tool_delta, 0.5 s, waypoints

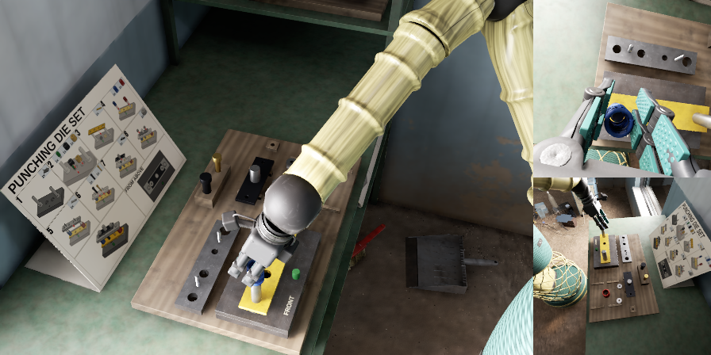R -43 899 640, -33 93 16, 44 0 90, 31. Camera 1080, -1 72 69, 100 1 0

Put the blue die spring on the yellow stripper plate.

R481501549500500500489
